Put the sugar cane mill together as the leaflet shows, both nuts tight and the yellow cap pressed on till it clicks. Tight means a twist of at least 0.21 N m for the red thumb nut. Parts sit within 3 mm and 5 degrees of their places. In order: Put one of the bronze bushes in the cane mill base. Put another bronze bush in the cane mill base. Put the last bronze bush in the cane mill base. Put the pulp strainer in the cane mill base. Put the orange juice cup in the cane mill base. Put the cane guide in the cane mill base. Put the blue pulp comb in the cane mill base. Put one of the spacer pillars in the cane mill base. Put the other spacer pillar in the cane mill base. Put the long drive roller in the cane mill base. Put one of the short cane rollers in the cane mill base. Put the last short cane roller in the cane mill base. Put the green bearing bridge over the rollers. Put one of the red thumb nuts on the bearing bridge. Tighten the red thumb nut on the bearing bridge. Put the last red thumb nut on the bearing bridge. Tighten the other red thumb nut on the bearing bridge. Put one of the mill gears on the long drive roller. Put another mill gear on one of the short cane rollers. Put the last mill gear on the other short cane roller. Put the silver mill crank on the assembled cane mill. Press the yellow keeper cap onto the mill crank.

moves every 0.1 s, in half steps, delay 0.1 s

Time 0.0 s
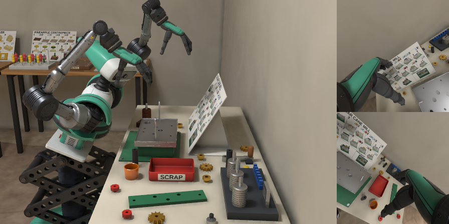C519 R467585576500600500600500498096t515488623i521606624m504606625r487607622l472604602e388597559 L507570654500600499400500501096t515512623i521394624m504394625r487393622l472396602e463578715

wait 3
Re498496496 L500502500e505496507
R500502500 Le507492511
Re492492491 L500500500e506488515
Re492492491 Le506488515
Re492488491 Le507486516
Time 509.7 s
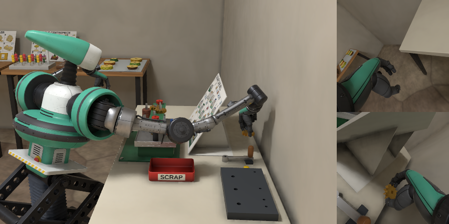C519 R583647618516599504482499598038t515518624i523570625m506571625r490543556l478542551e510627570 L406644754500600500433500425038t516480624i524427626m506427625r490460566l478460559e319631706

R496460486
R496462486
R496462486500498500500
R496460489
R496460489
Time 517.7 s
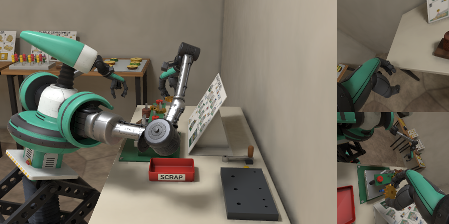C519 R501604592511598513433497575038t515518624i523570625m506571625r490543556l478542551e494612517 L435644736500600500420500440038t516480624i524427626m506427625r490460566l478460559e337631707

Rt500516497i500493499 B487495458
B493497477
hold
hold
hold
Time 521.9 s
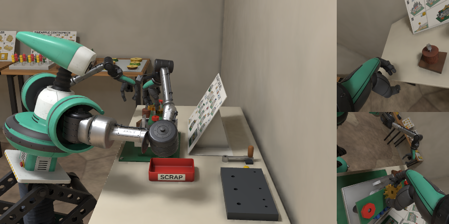C519 R482622623513598513443497582038t514518624i523570626m506571625r490543556l478542551e495618527 L448644726500600500414500449038t516480624i524427626m506427625r490460566l478460559e350631706

R500506500t501516497
hold
R498500499
hold
R498500499
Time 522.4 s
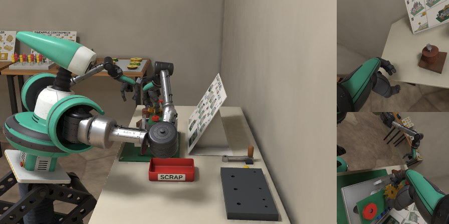C519 R483624623513598513444496583038t515518624i523570626m506571625r490543556l478542551e494619526 L448644726500600500414500449038t516480624i524427626m506427625r490460566l478460559e350631706

hold
R498500499
R498502499
R500504500
hold
hold
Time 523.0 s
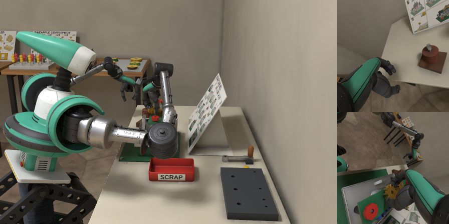C519 R482625623513598513444496583038t515518624i523570626m506571625r490543556l478542551e494620526 L448644726500600500414500449038t516480624i524427626m506427625r490460566l478460559e350631706

hold
R498506499
R498514499
R498518499
R500512500
R500506497
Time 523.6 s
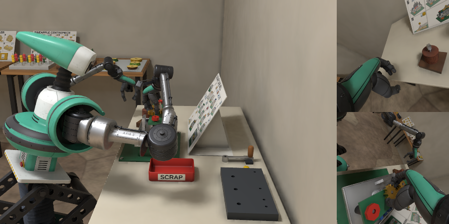C519 R482628623513598513444496583038t515518624i523570626m506571625r490543556l478542551e494621525 L448644726500600500414500449038t516480624i524427626m506427625r490460566l478460559e350631706

hold
hold
hold
R500500500t501508499i500496499m500495499
Rt500499500i500499500m500499500
Ri500501500m500501500
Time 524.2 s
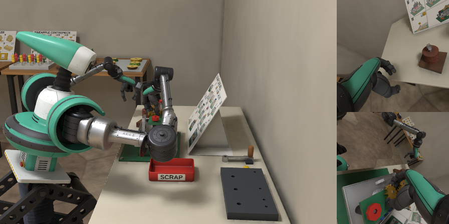C519 R482629623513598513444496583038t515518624i523570626m506572625r490543556l478542551e494621525 L448644726500600500414500449038t516480624i524427626m506427625r490460566l478460559e350631706

Rt500499500i500502500m500502500
Rt500498500i500503500m500503500
Rt500497500i500503500m500503500
Rt500492500i500511500m500509500r500499504l500499503
Rt500492500
Rt500496500r500498507l501498506
Rt500501500l500499503
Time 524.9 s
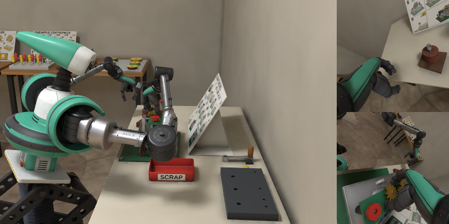C519 R483629623513598513444496583056t515510624i523581626m506581625r490542559l478541553e494621525 L448644726500600500414500449038t516480624i524427626m506427625r490460566l478460559e350631706

Rm500501500r500500503
Rr500500502l500500502
Rr500500502
hold
R498492499r500500502l501500502
R498478499r500499501
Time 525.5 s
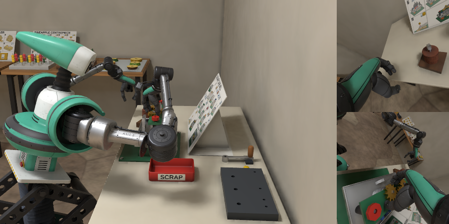C519 R483629623513598513444496583058t515510624i523583626m506583625r490541565l478540558e494621525 L448644726500600500414500449038t516480624i524427626m506427625r490460566l478460559e350631706

R498462499
R500446500
R500450500
R500470500
hold
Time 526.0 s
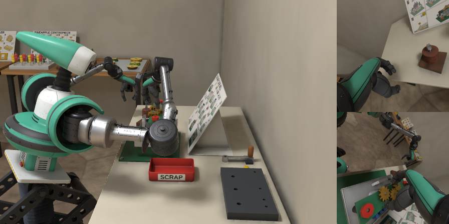C519 R482619623513598513444496583058t515510624i523583626m506583625r490540566l479539559e495618528 L448644726500600500414500449038t516480624i524427626m506427625r490460566l478460559e350631706

hold
hold
R511500458t500505500i500495500m500495500e490498456
R526500415i500490500
R534498386t500505500i500494500m500495500
R534500386t500504500i500495500m500495500
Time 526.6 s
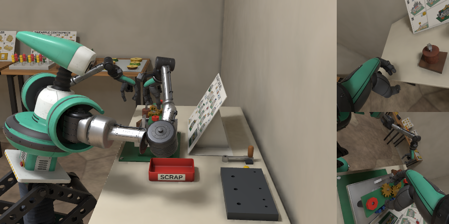C519 R485619615513598513444496583051t515514624i524579626m506580625r490540566l479539559e493617521 L448644726500600500414500449038t516480624i524427626m506427625r490460566l478460559e350631706

R534502389t500504500i500498500m500495500
R538502394t500504500
R543506406499504502500t500501500i500498500m500499500
R551512422499506502500t501506499i500496499m500497499r500500499l500500499
R563522445497510503500t500501500i500499500m500499500r500501500l500499500
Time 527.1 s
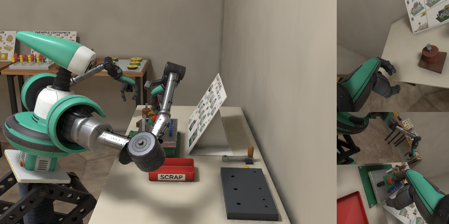C519 R494619589513598514445496583040t515519624i523574626m506574625r490540566l479539559e481617498 L448644726500600500414500449038t516480624i524427626m506427625r490460566l478460559e350631706

R572530469496514505500t500501500i500501500e490496490
R583538493495518506500r500500501l500500501e508506509
R590544509496522505500m500501500
R596548522496524505500
R599550527496524505500
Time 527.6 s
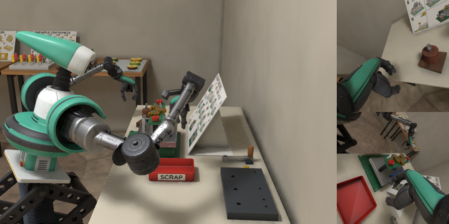C519 R512627582510599510456496590038t515520624i523573626m506573625r490540566l479539560e479617495 L448644726500600500414500449038t516480624i524427626m506427625r490460566l478460559e350631706

R602552530495524506500
R602552530496526505500
R600550530496526505500
R600550530496526505500
R601550531496526505500e527506571
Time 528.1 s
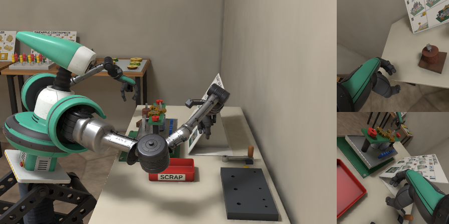C519 R537640588506600505476497597038t515520624i523573626m506574625r490540566l479539560e488623509 L448644726500600500414500449038t516480624i524427626m506427625r490460566l478460559e350631706

R602552530496526505500e528498580
R602550530497526503500e524492587
R598552529497524503500e521488597
R572552523499518502500
R543552514497512500500
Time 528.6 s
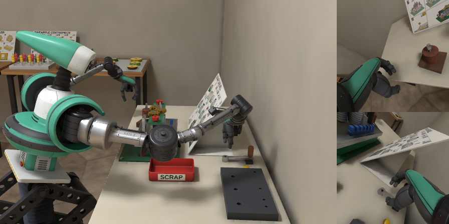C519 R562653594500600501497499600038t515520624i523573626m506574625r490540566l479539560e495622531 L448644726500600500414500449038t516480624i524427626m506427625r490460566l478460559e350631706

R521536506498506499500
R510518503
hold
hold
hold
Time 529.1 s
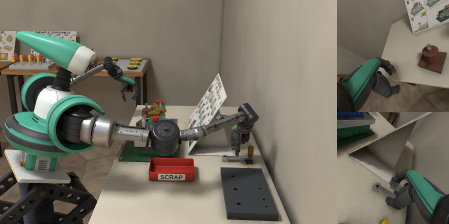C519 R568661596500600500502500600038t515520624i523573626m506574625r490540566l479539560e495622539 L448644726500600500414500449038t516480624i524427626m506427625r490460566l478460559e350631706

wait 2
R500514503t500501500i500499500
R500530503500498500500t500505499i500497499m500498499r500500499l500500499
R500540503t500502500i500497500m500498500r500500499l501500500
R500536503t500503500i500498500m500499500
R499522502t501508499i500496500m500496500r500500498l500500498
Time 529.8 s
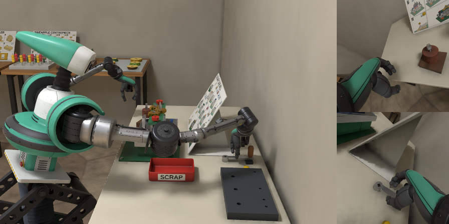C519 R568666596500600500502500600033t515523624i523571625m506572624r490540566l479539559e495624539 L448644726500600500414500449038t516480624i524427626m506427625r490460566l478460559e350631706

Rt500499500i500499500m500500501r500500501l500499500
Rt500505499i500497499m500497499r500500499l500500499
Rt499496501i500502500m500500501r500500501l500500501
hold
Rt500502501i500497501m500496501
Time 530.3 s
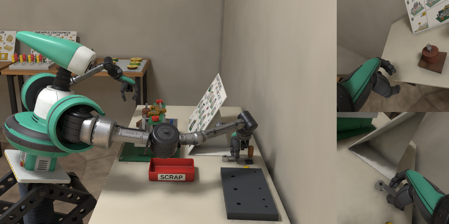C519 R568669597500600500501500600028t515526624i523569625m506570625r490540565l479539559e495625540 L448644726500600500414500449038t516480624i524427626m506427625r490460566l478460559e350631706

Ri500496500m500495500
Rt500505500i500495500m500494500
Rt500505500i500494500m500494500
Rt500504500m500494500
Rt500504500i500495500m500494500
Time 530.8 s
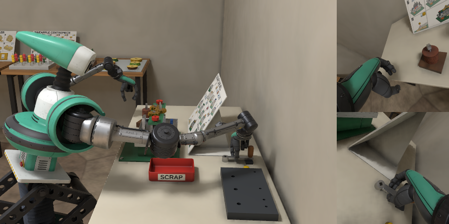C519 R568669597500600500501500600018t515530625i524563626m506563626r490540566l478539559e495625540 L448644726500600500414500449038t516480624i524427626m506427625r490460566l478460559e350631706

Rt499500500i500494500m500499500
Rt500505498i500497499m500497498
Rt501514496i499494498m500494497r500501498l501500498
Rt502522492i498492496m499490495r500500497
Rt502523492i498491496l501500497
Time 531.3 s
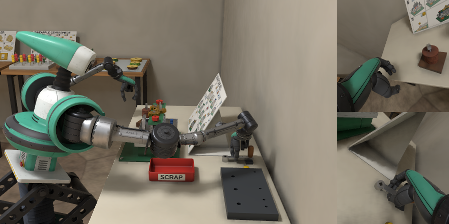C519 R568669597500600500502500600014t515531624i524560626m507560625r490540565l479539558e495625540 L448644726500600500414500449038t516480624i524427626m506427625r490460566l478460559e350631706

Ri498490496m499489495r500500497
Rr500500497l501500498
Rl500500498
Rr500500497l500500498
R500494500
R500470500r500501497l500501498
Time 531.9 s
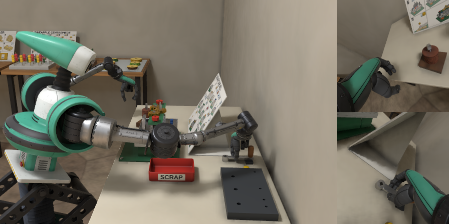C519 R568669597500600500501500600013t515532624i523560625m506560625r491540560l479539555e495625540 L448644726500600500414500449038t516480624i524427626m506427625r490460566l478460559e350631706

R500438500
R498406499
R498386499r499501498l500501498
R498380499
R498384496
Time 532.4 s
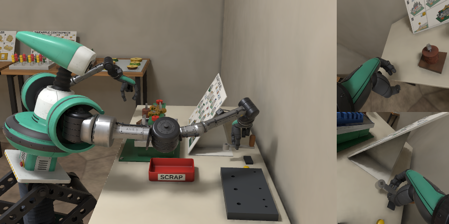C519 R568653596500600500502500600013t515532624i523560625m506560625r490541557l479540552e496619540 L448644726500600500414500449038t516480624i524427626m506427625r490460566l478460559e350631706

R499400479500498500500r500502499l500501499
R497420459
R497448431500500500500
R497470412500502500500e498496433
R491486413500506500500
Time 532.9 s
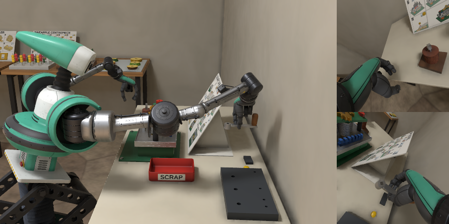C519 R568630589500600500501500600012t515532624i523560625m506560625r490543555l478542550e496607541 L448644726500600500414500449038t516480624i524427626m506427625r490460566l478460559e350631706

R479490431500512500500
R463488467500522500500
R447484498500530500500
R437482526500536500500
R433480538500538500500
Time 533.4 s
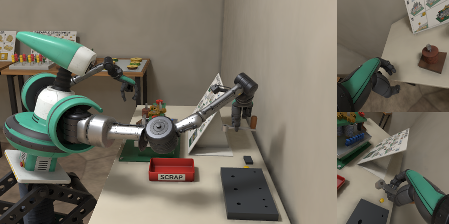C519 R561627576501600500515500599012t515532624i523560625m506560625r490543555l478542550e492613519 L448644726500600500414500449038t516480624i524427626m506427625r490460566l478460559e350631706

R429480545500540500500
R429480545502540501500
R428480544502540501500
R429480543502540501500
R430480544500540500500
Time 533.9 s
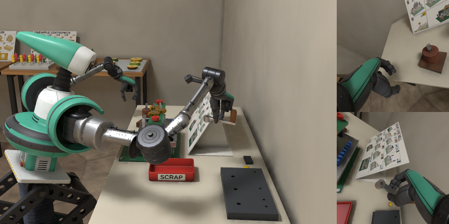C519 R544623587502600500547499588012t515532624i523560625m506560625r490543555l478542550e488615508 L448644726500600500414500449038t516480624i524427626m506427625r490460566l478460559e350631706

R431480547500540500500
R431480547500540500500
R430480544500542500500e513480529
R430480544500542500500
R430480544500542500500
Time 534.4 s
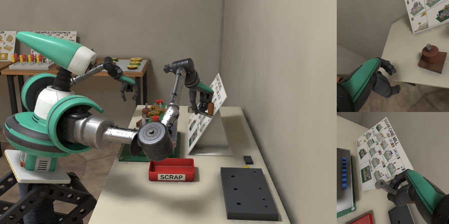C519 R527618598502600500575498566012t515532624i523560625m506560625r490543555l478542550e489612511 L448644726500600500414500449038t516480624i524427626m506427625r490460566l478460559e350631706

R429482545500540500500
R429482545500540500500
R429480545500540500500e516458572
R430480544500540500500e507438570
R430478544498540499500e500428572
